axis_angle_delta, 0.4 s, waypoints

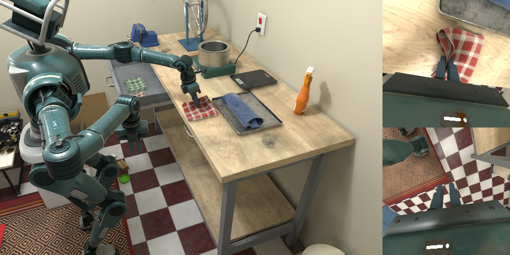R 283 -314 922, 0 0 -100, 98 -18 0, 16. L 619 -78 918, 24 -7 -97, 0 -100 7, 7. Base. Camera 214 -1145 1647, 26 75 -61, 94 -34 -1

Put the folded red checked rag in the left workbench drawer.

right position: 0.0 0.0 0.0
left position: -1.3 0.4 5.4; rotation: 0.99 0.14 0.07 2.0; gripper: 0.6
base: 0.0 0.0 0.0
